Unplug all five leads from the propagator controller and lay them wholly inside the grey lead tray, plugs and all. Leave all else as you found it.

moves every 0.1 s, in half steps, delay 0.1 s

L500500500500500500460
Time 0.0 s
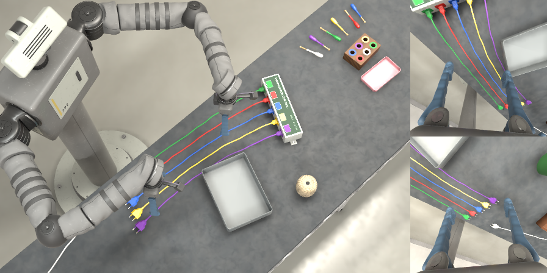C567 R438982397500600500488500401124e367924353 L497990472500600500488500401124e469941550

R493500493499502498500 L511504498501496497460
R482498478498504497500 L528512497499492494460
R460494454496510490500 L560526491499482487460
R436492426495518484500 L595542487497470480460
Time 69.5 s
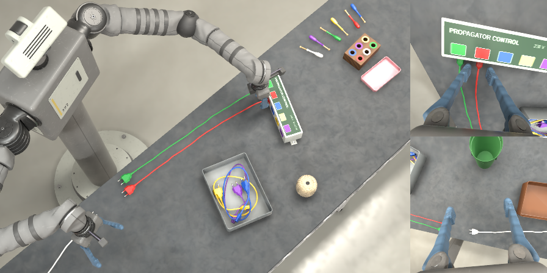C567 R399977352530594484453500412124e300929343 L534999505511599504530500405038e462966556

L509520504500500500470
L505512501
hold
hold
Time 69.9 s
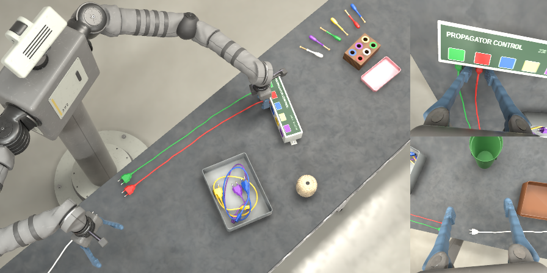C567 R399977352530594484453500412124e300929343 L535999505511599504530500405017e462967555

L501500502
hold
L500500500
L495500499
L488500496
L481500495
L474500492
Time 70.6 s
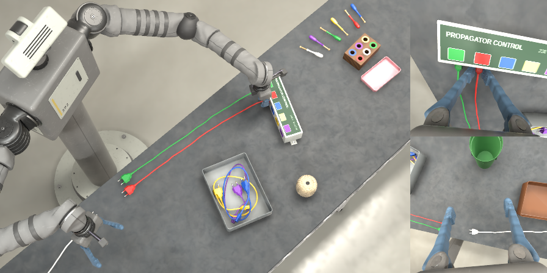C567 R400977352530594484453500412124e300929343 L535999505512599504530500405016e462967555

L469500491
L465500489
L459500487
L466500490
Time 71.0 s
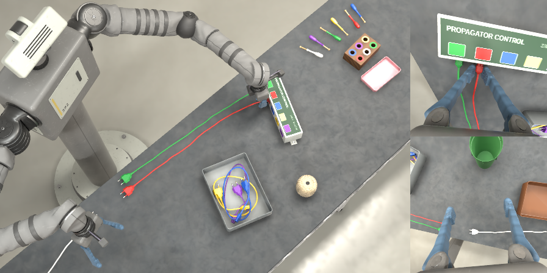C567 R399977352530594484453500412124e300929343 L531999504512599504530500405016e461968558

L474500492
hold
L493500497
hold
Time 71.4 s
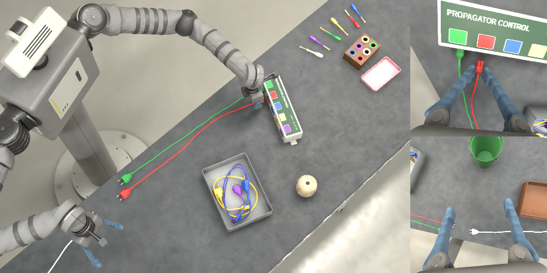C567 R399977352530594484453500412124e300929343 L527999503512599504530500405016e460968559

hold
L492490495499502498500
L484478489500508496500
L467458480500516493500
L452438471502524492500e497492523
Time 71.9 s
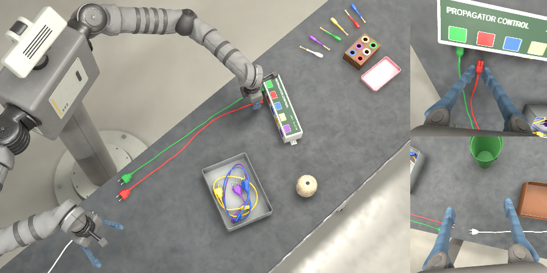C567 R399977352530594484453500412124e300929343 L526999502513599503528499404016e460968561

L432414462503534489500
L415394449503542486500
L404380442502548485500
L398370436501550483500
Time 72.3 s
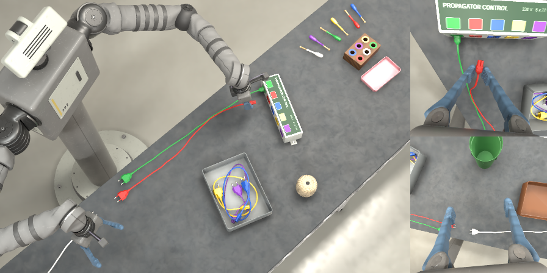C567 R399977352530594484453500412124e300929343 L515999496521598501510499401016e460964566

L397366431501552483500
L395366428498554482500
L395366424498554482500e524444478
L394366422496554482500e525442468
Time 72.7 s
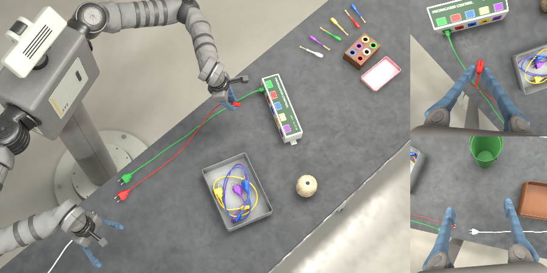C567 R399977352530594484453500412124e300929343 L499993485531595494482500402016e463956566

L394364419493554481500e526440458
L394364419491556482500e526436454
L394364419490558483500e524434448
L393366417488558484500e523436442
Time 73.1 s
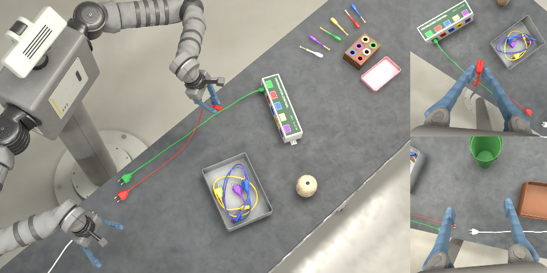C567 R399977352530594484453500412124e300929343 L483972472537591481454500411016e467946559

L392366416484558486500e519442435
L393368413480556491500e516454430
L395370409473554498500e511470425
L396374406468552505500e508486420
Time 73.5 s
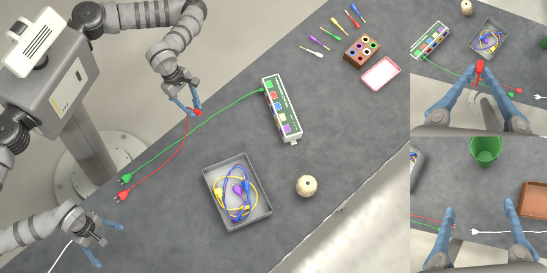C567 R399977352530594484453500412124e300929343 L466951459535586462430498429016e470938549

L397378404463550516500e503502414
L397380404461548524500e499516407
L396378406457546529500e493526401
L394376410455544530500e489532394
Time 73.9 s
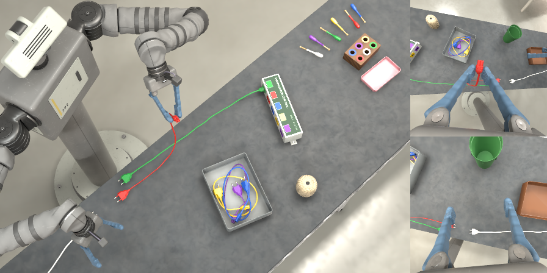C567 R399977352530594484453500412124e300929343 L450932444516578440414480452016e470938534

L389372418453544531500e482534389
L385370423450542530500e475532382
L383368431452542529500e467530377
L383368435453538531500e458526373
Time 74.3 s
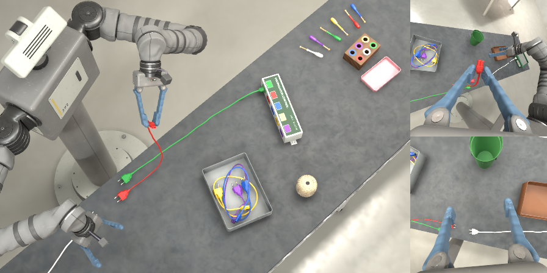C567 R399977352530594484453500412124e300929343 L433912431488562422411458481016e467942517

L391370440457536529500e452518375
L398374440461534528500e446512376
L411382442465532526500e443504383
L422388442470528523500e439496389
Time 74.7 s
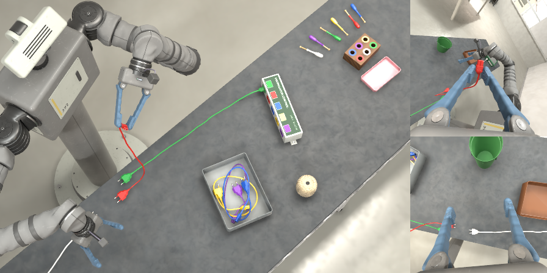C567 R399977352530594484453500412124e300929343 L416892421464540416417444509016e460943498

L434394446473524521500e441488403
L444398450477520516500e445476414
L455400457480516513500e452466429
L465404465481512507500e469454453
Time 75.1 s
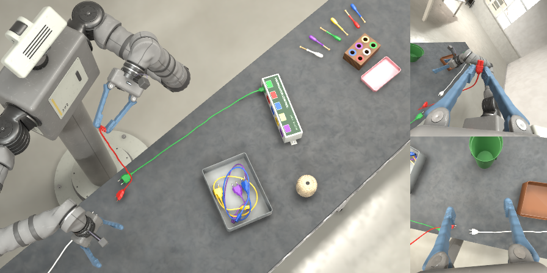C567 R399977352530594484453500412124e300929343 L405875413449524417426439528016e452939483

L476406472482506502500e486444478
L487408480483502499500
L506408482485496498500
L522408482485492498500
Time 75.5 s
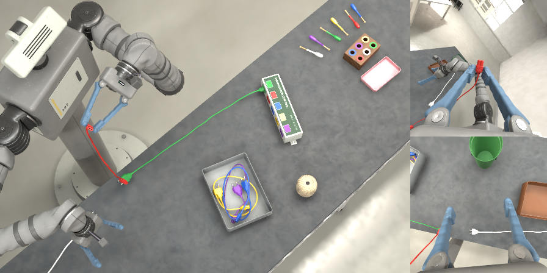C567 R399977352530594484453500412124e300929343 L402860409445516418428441536016e450929480

L542406481487488498500e491432496
L560406480490482499500e491428501
L581410479492478498500
L599418482494472494500
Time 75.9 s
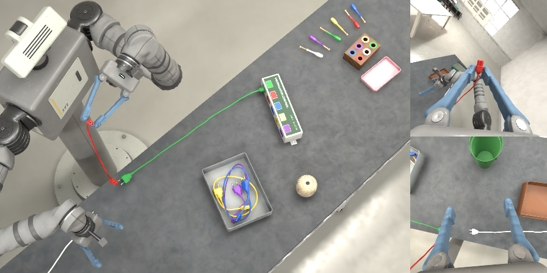C567 R399977352530594484453500412124e300929343 L408846406451512414425444535016e448918480

L621432487495468489500
L640446492497464480500e511432538
L661464498500462474500e512438542
L675480503505458466500e513444544
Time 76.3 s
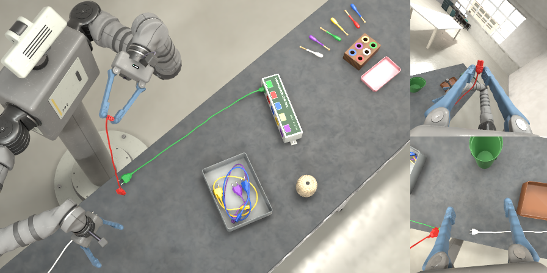C567 R399977352530594484453500412124e300929343 L427835403466513407417450524016e450906486

L685498507508460463500
L687510510508464463500
L685522507507472465500
L679532506505480469500
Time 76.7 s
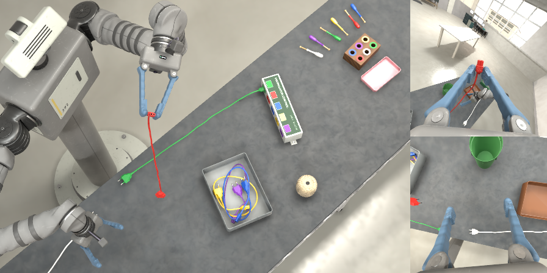C567 R399977352530594484453500412124e300929343 L455834404488521403406467505016e452899493

L667542506502490473500
L654548511499496475500
L633554522495500477500
L610558534495500480500
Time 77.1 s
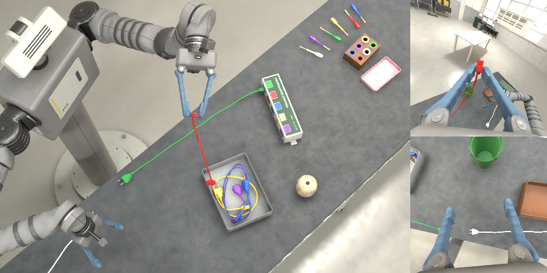C567 R399977352530594484453500412124e300929343 L480840406496523403402481500016e454899497

L581560552496500482500
L556562562497498483500
L538564559498496485500
L531568542497496488500e528588516
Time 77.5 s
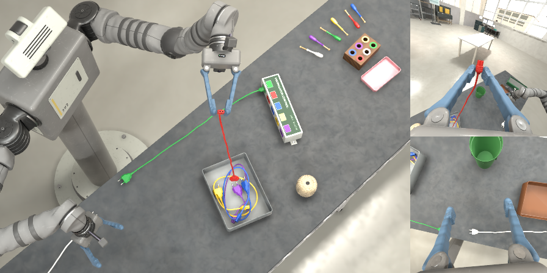C567 R399977352530594484453500412124e300929343 L493849413499520402400491500016e460910502

L531572509499494491500
L535576474499492494500
L543580432500490496500
L548584403501488497500
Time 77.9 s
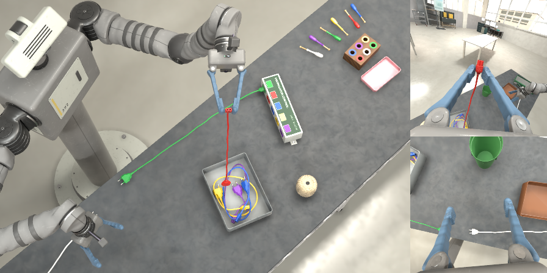C567 R399977352530594484453500412124e300929343 L498860415503519402400496496016e462922500

L548586391500486500500
L546586395498484501500
L538582413497484502500
L534580430495484503500
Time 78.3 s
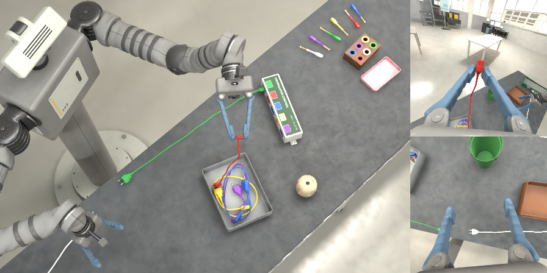C567 R399977352530594484453500412124e300929343 L506874399510520402401496489016e458928493

L525572449495484503500
L519566465496486505500
L514554477496490505500
L511542484496492505500
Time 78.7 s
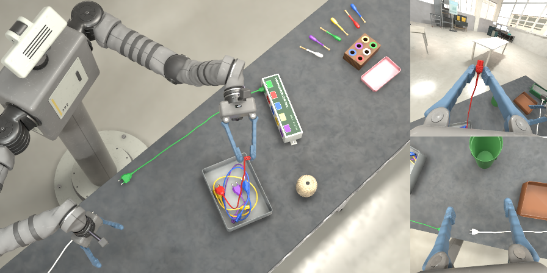C567 R399977352530594484453500412124e300929343 L510885391517517403402494482016e457937491

L508528490
L503518493
hold
hold
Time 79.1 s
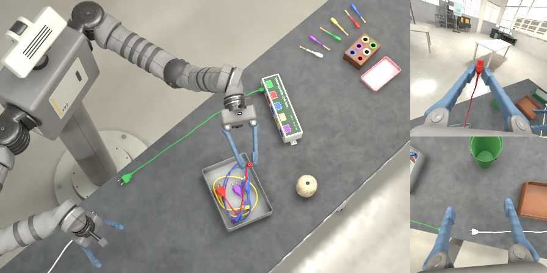C567 R399977352530594484453500412124e300929343 L511890389519516403403492479016e456940490

hold
hold
hold
hold
